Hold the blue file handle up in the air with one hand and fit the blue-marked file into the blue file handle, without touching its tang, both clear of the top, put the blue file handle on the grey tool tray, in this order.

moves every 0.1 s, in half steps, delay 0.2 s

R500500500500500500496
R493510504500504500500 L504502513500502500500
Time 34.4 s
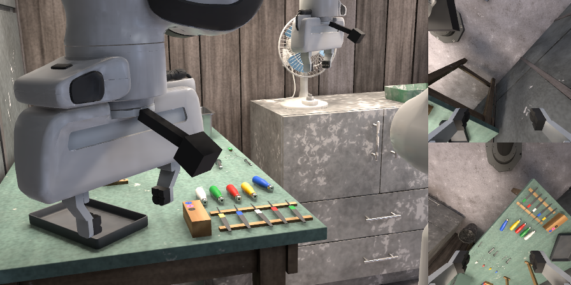C514 R562528537500600500437500422080e681457529 L478545360500600500437500422080e588457392

R483526512498508501487 L508508533500504500494
R469548522496512501500 L513512561500508500500
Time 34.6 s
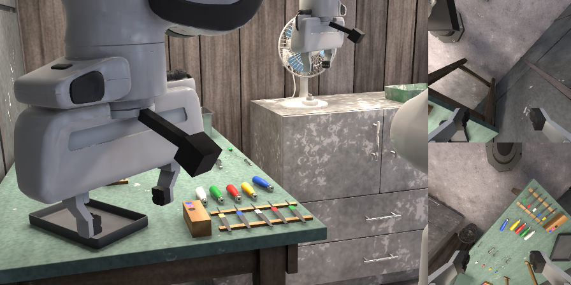C514 R562528537500600500437500423080e681457529 L478545361500600500437500422080e588457392

R457566530497518503492 L520518584500512500490
R452576534497522505500 L524520595498514501500
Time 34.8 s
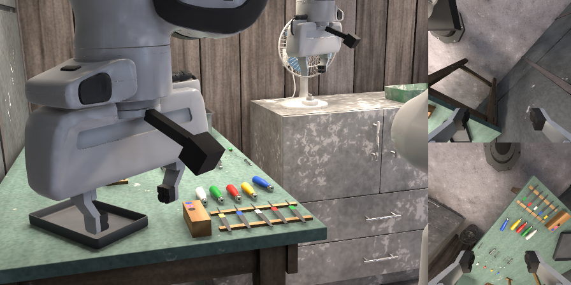C514 R560532538500600499434499425067e679457530 L479546365500600500436500424078e589457392

R451578537497522505491 L525520599498514501496
R450576535497522505500 L527520598501514502500
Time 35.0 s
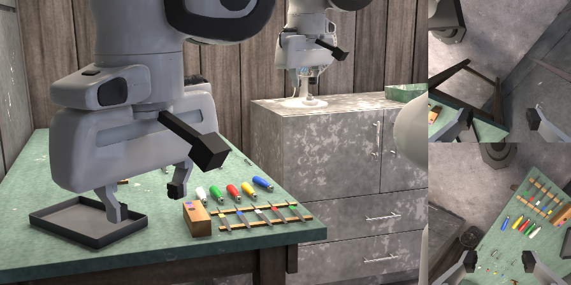C514 R554540542499600498428498430059e673459531 L482549376500600500432500427070e593458393

R450578535497522505492 L525520597501514502496
R452578532497522505500 L525520597500516500500e518504505
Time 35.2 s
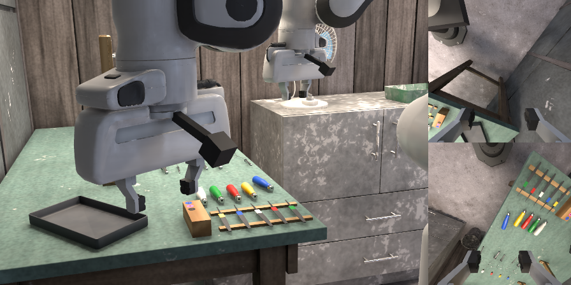C514 R549548546497600497423496437050e666461533 L485551387499600499428498431066e597458394

R452580532497520505494 L525520599502516499497e512504505
R455582531498518507500 L525520599502514499500
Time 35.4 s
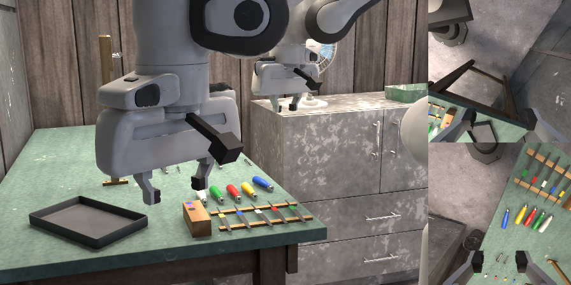C514 R544557550496600496417494444042e659464535 L488553397498600498424498435062e600459394

R459584528500518506497 L525520597500514500496
R465586522499514504500 L525522599500514500500
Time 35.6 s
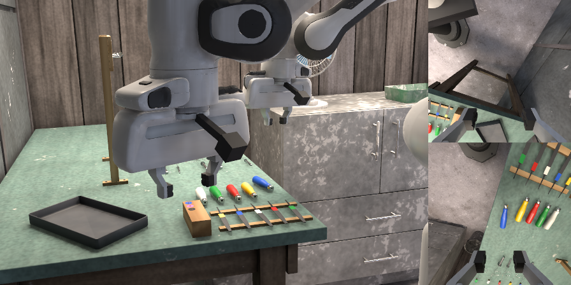C514 R538566553494600496414492450036e652467537 L491555408498600498420498439059e601460395

R473584513499510504500 L525520599503514501496
R481570506 L525520599503514501500
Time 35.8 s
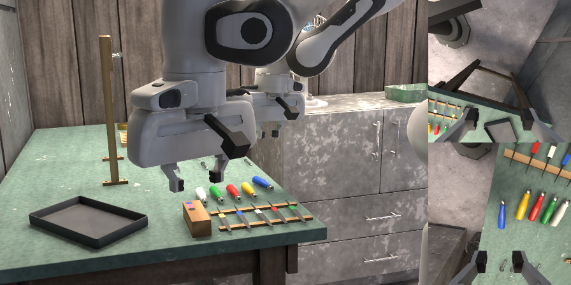C514 R534575556492600496411491456033e645472539 L493558419498600498417497444055e602460395

R492550501501502502500 L525520599500514500496
R496528499 L525522599500514500500
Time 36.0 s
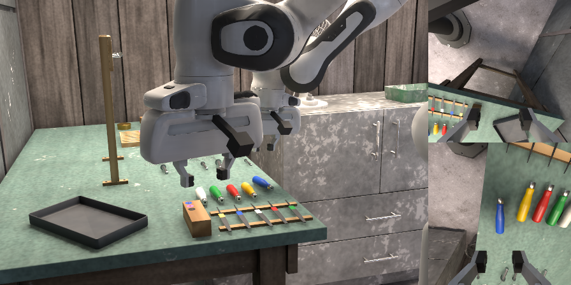C514 R531584557491600496409490459033e639476540 L496560430497600498415497448051e600459395

L523520600503516501496
L523520600503516501500
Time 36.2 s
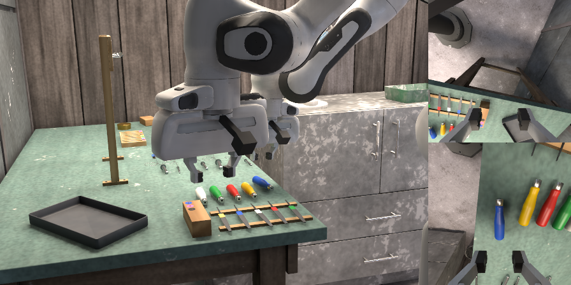C514 R531589557491599496409490459033e636479541 L499562441497600497412496453047e598459395

L523520600502514499496e457496524
L525522599502514499500
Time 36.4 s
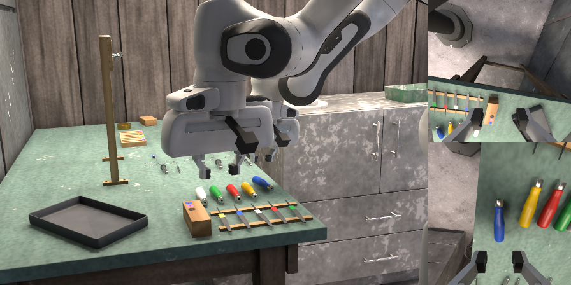C514 R530589557491599496409490459033e636480541 L502565452497600498409496458043e594458396

L523520600503514501496
L523522600501514502500
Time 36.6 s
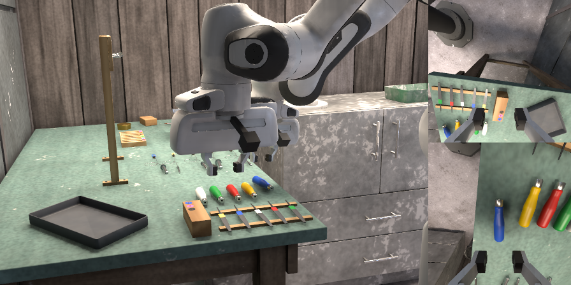C514 R530589557490599496409490459033e636480541 L505567463497600498407496463039e589457399

L524524601501514502497
L523530598502514499500
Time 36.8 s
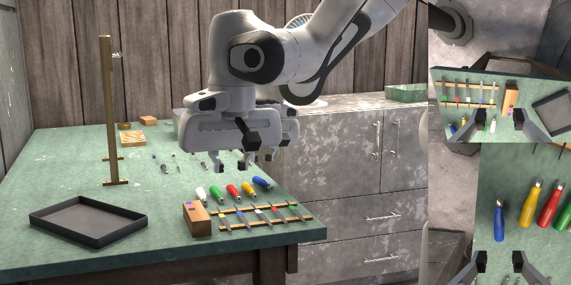C514 R530589557490599496409490459033e636480541 L508569474496600498406495468035e583457402

L522538594502514499500
L517552581502512499500
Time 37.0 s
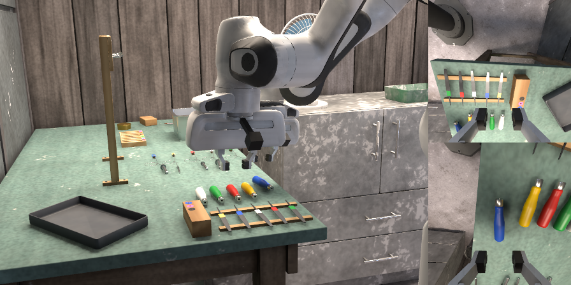C514 R531589557490599496409490459033e636480541 L511572485495600498404495473032e575458405

L511568561502510499500
L503566535
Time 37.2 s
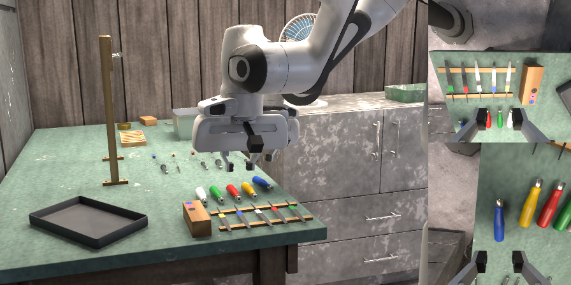C514 R530589557490599496409489459033e636480541 L513576495495600498403495478032e564460408

L498552513503502501497
L499530503503500501497
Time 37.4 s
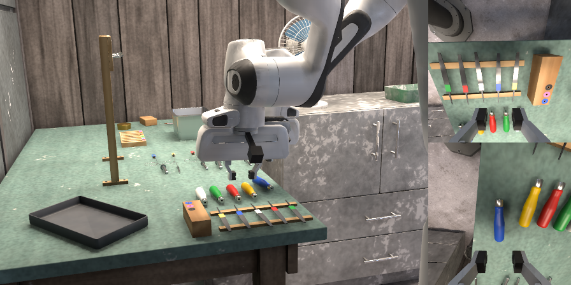C514 R530589557490599496409489459033e636480541 L514584500495600498402495481032e554464412

L498514501502500499500
L497504499502500499497
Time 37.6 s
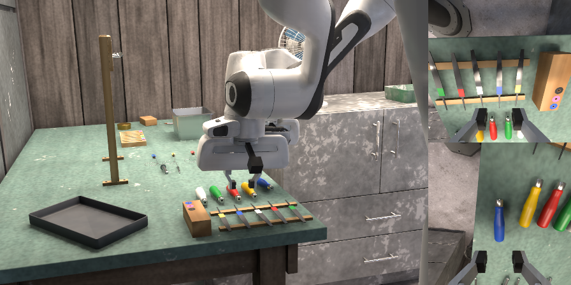C514 R531589557490599496409490459033e636480541 L514589501495600498402494481032e549466414

hold
hold
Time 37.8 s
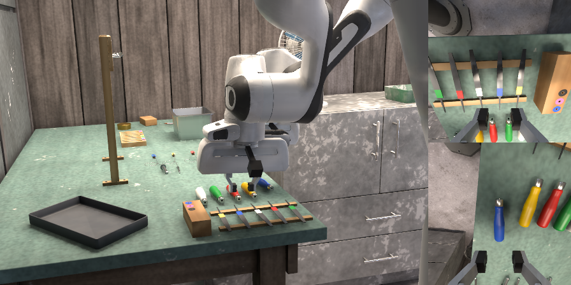C514 R530589557490599496409490459033e636480541 L514590501495600499402495481029e547467415

hold
R499522496 L499522498
R498546494 L499544498
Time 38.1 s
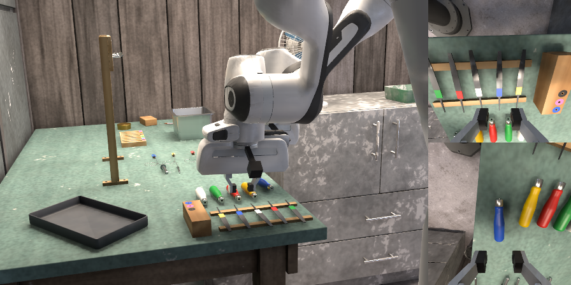C514 R530589557490599496409490459033e636480541 L514590501495600499402495481029e547467414

R496556495 L499554498
R497546499 L499546498
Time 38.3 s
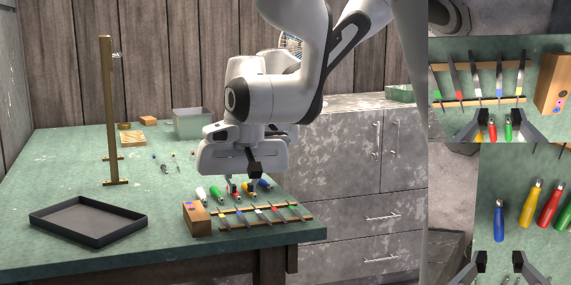C514 R530591557490599496409489459033e635481541 L514591501495600499402495481029e546468415

R496536499 L499536498
R497530499 L497528499
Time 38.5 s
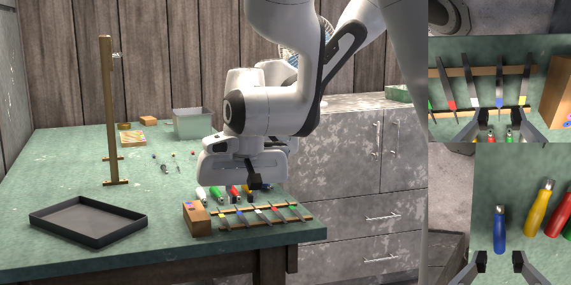C514 R530597557491599496409490459033e632484541 L514598501495600499402495481029e542470417

R499520498 L498520501
R497512499 L501512502
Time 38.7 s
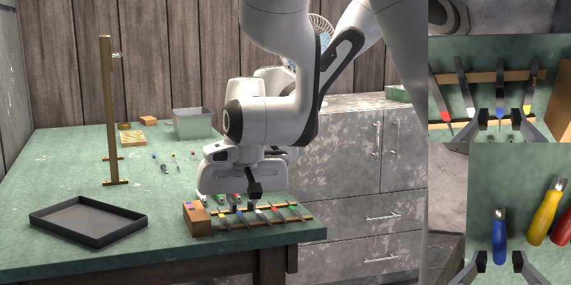C514 R530601557491599496409490459033e630486541 L514602500495600499402495481029e540473419

L500506500
hold
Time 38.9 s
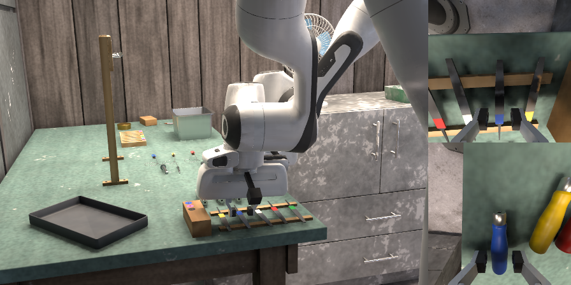C514 R529604556490599496409490459033e629487542 L513604501495600499402495481029e539474420

hold
R500500500500500500467 L500500500500500500471
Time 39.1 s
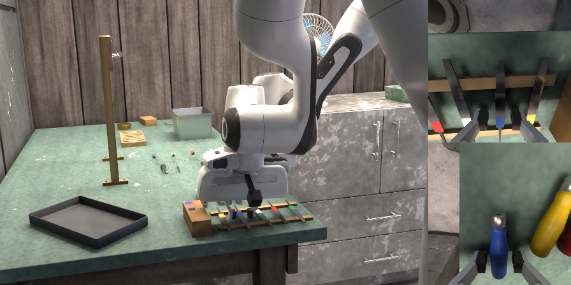C514 R529605556491599496409490459033e629488542 L513605501495600499402495481029e538474420

hold
hold
hold
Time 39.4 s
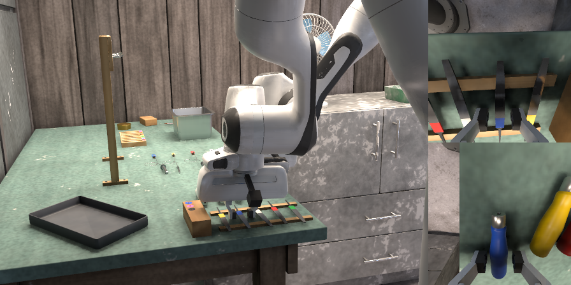C514 R529605556490599496409490459033e629488542 L513605501495600499402495481029e538474420

hold
hold
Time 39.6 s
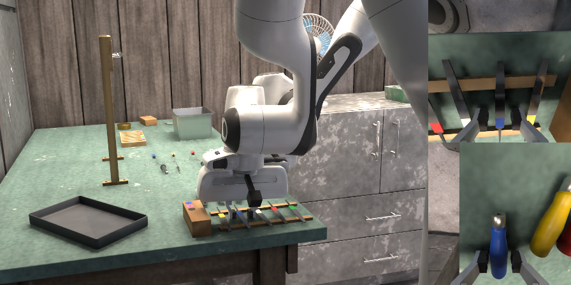C514 R529605556490599496409490459021e629488542 L513605501495600499402495481028e538474420

hold
hold
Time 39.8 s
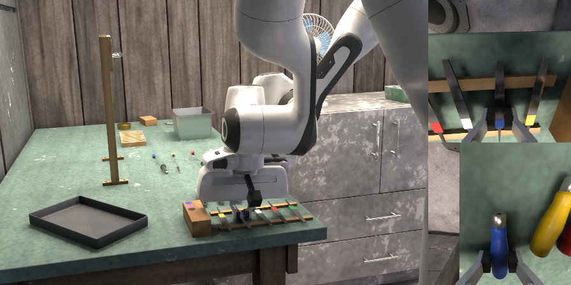C514 R529605556490599496409490459021e629488542 L513605501495600499402495481011e538474420

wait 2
R500478500 L500478500
R496452499499500503500 L500456500499500498500
R477430493495500510500 L496438499503498489500
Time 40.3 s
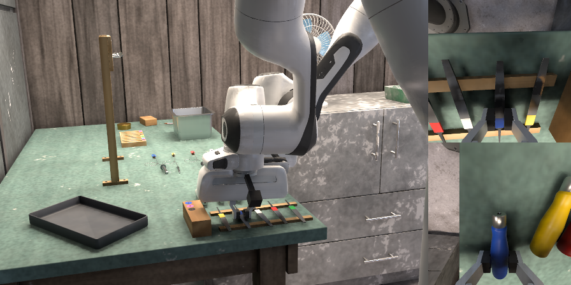C514 R529604556491599496409490459021e629488542 L513605500495600499402495481011e538474420

R454428487491502518500 L490436501503496478500
R435442481489502525500 L485444500505492469500e492490463
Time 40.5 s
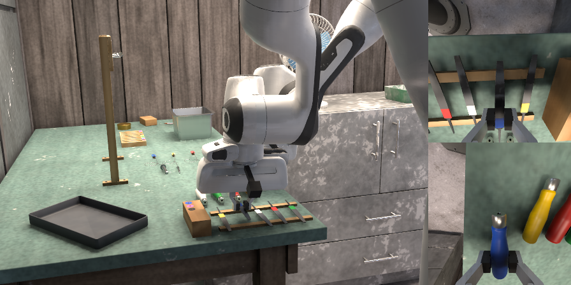C514 R528597556488599495410487459021e631485541 L513598501496600500402496481011e541472418

R424458478487502531500 L489458504506492467500e479502467
R422472479485504532500 L484472503508494466500
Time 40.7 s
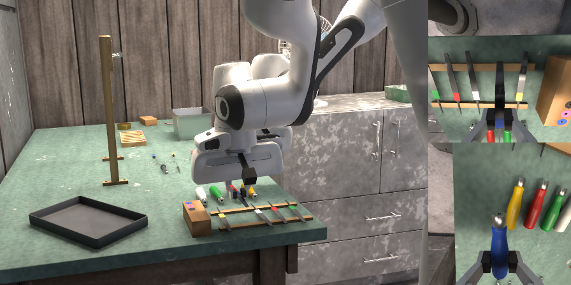C514 R522589554480598492411479461021e633483542 L512591501506600502402506479011e543469414

R422470479486504534500 L487474504509494468500
R420468479486502534500 L486476502509492468500
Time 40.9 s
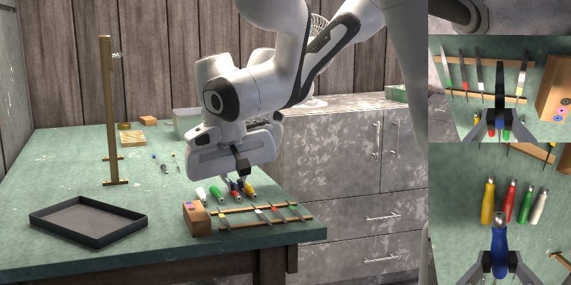C514 R513586552469594487413466463021e632484543 L510587501518598505405519476011e541469410

R422470479486502534500 L486476502509492468500
R424470480488504533500 L484476503509492468500
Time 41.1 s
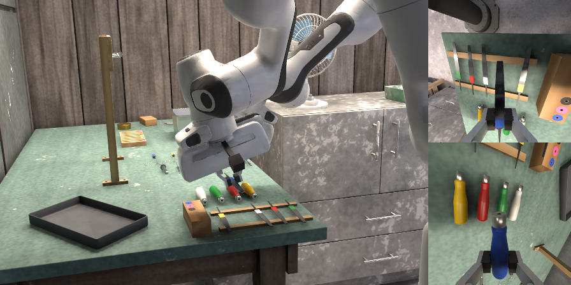C514 R505582549457589482418454466021e630487545 L509584501529595508408531475011e538470408

R433474480489504531500 L485476505511494467500
R450480487491502524500 L483476507511494467500
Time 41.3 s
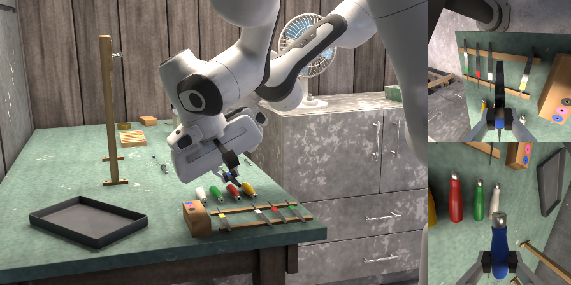C514 R496578547447582478424442469021e628491547 L508582502540591513413542474011e534472406

R466488492493502517500 L481474514511492467500
R482494497 L479476526510492472500
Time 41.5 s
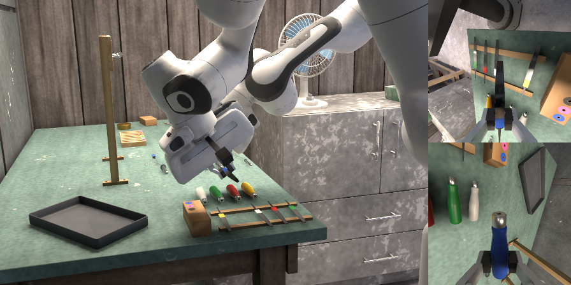C514 R489576545438575476430434473021e625495548 L506579502550585517420553474011e530474403

L476482535509494476500
L481490538505498484500
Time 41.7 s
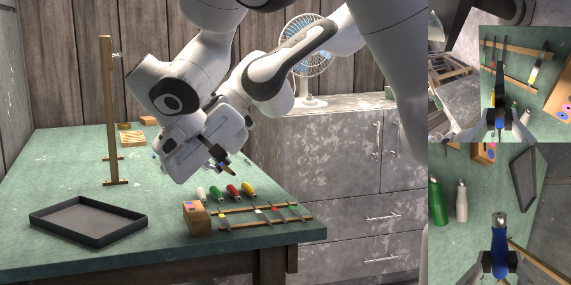C514 R486574544434571475434430475021e624498550 L504576504559578522427563473011e526477401

L485498532
L493500519
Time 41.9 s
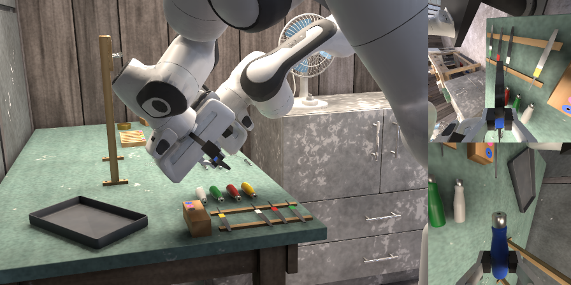C514 R486574544434571475434429475021e623499550 L501574508565572525433570474011e521481402

L498500507
hold
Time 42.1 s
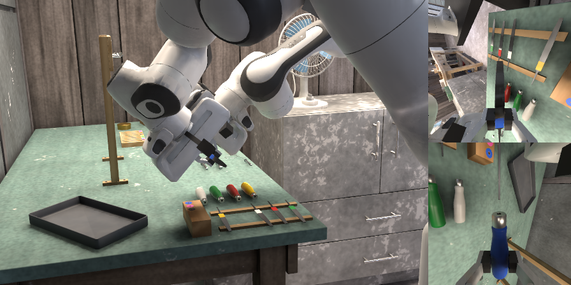C514 R486574544434571475434429475021e623499550 L500574511566571525434571475011e519485404

R500500500
hold
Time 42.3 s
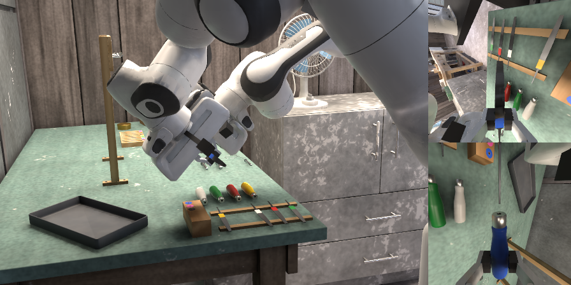C514 R486574544434571475434429475021e623499550 L500574512566571525434571475011e518485404

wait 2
L500500500502498499500
L499502503503498501500
